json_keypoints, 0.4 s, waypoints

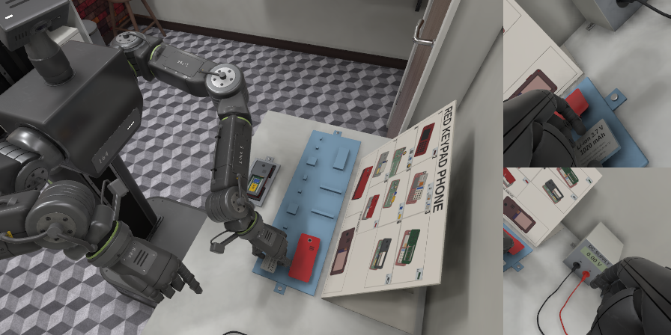R 474 -287 239, 0 0 -100, 100 0 0, 61, tips 13 -11 103, 13 89 104, 5 37 63, -9 34 56, -18 33 50. L 581 -119 13, 0 0 -100, -100 3 0, 18, tips 14 -17 91, 14 -59 91, 6 -37 58, -8 -35 51, -18 -33 47. Camera 702 -399 760, -28 55 -78, 93 37 -7
{"right": {"points": [474.7, -287.5, 359.0, 433.9, -287.4, 239.1, 514.8, -287.3, 238.9], "thumb": [12.7, -10.6, 103.2], "index": [12.6, 88.8, 103.8], "middle": [5.0, 36.9, 62.7], "ring": [-8.6, 33.7, 56.0], "little": [-17.7, 32.7, 50.0]}, "left": {"points": [581.3, -118.8, 133.5, 562.1, -118.2, 13.4, 600.6, -119.3, 13.5], "thumb": [13.5, -17.1, 90.5], "index": [14.0, -59.2, 91.3], "middle": [5.6, -37.0, 57.6], "ring": [-8.3, -34.6, 51.0], "little": [-18.0, -33.2, 46.6]}}

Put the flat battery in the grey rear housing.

{"right": {"points": [474.7, -286.8, 359.1, 433.8, -286.7, 239.2, 514.9, -286.7, 239.0], "thumb": [12.5, -10.3, 103.3], "index": [12.5, 89.0, 104.2], "middle": [5.0, 36.4, 63.1], "ring": [-8.5, 33.8, 55.6], "little": [-17.4, 32.7, 49.8]}, "left": {"points": [560.5, -94.6, 153.5, 543.1, -94.0, 33.4, 578.9, -95.5, 33.5], "thumb": [13.3, -18.4, 89.6], "index": [13.9, -56.3, 90.5], "middle": [5.5, -37.0, 57.5], "ring": [-8.4, -34.7, 50.7], "little": [-17.3, -33.1, 48.1]}}
